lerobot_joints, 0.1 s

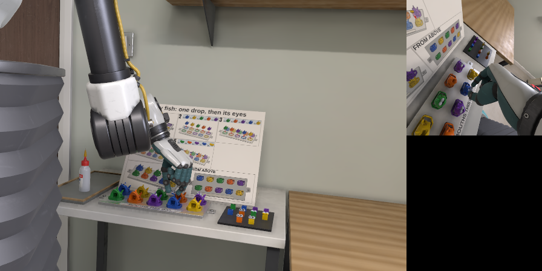R joints 1 13 91 -15 -104 113, 330 -402 57, 7 10 -99, -44 -89 -12, 4, tips 15 33 124, 16 61 125, 6 44 71, -10 40 63, -22 40 57. Torso joints 461. Base. Camera -623 -263 336, 97 -21 -13, -21 -98 6
{"j1.pos": 1.1, "j2.pos": 13.5, "j3.pos": 91.2, "j4.pos": -14.9, "j5.pos": -104.4, "j6.pos": 113.0, "grip.pos": 4, "thumb_x.pos": 14.7, "thumb_y.pos": 33.4, "thumb_z.pos": 124.3, "index_x.pos": 15.6, "index_y.pos": 61.2, "index_z.pos": 125.0, "middle_x.pos": 6.5, "middle_y.pos": 43.7, "middle_z.pos": 71.0, "ring_x.pos": -9.6, "ring_y.pos": 40.3, "ring_z.pos": 63.0, "little_x.pos": -21.7, "little_y.pos": 40.0, "little_z.pos": 56.9, "t1.pos": 461.0, "forward.pos": 0.0, "left.pos": 0.0, "turn_left.pos": 0.0}

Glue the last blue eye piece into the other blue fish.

{"j1.pos": -1.7, "j2.pos": 12.9, "j3.pos": 93.6, "j4.pos": -17.0, "j5.pos": -100.8, "j6.pos": 114.4, "grip.pos": 0, "thumb_x.pos": 15.6, "thumb_y.pos": 36.4, "thumb_z.pos": 123.6, "index_x.pos": 15.4, "index_y.pos": 59.4, "index_z.pos": 125.2, "middle_x.pos": 6.4, "middle_y.pos": 43.5, "middle_z.pos": 71.4, "ring_x.pos": -9.7, "ring_y.pos": 40.4, "ring_z.pos": 62.9, "little_x.pos": -21.3, "little_y.pos": 39.8, "little_z.pos": 57.7, "t1.pos": 461.0, "forward.pos": 0.0, "left.pos": 0.1, "turn_left.pos": 0.0}
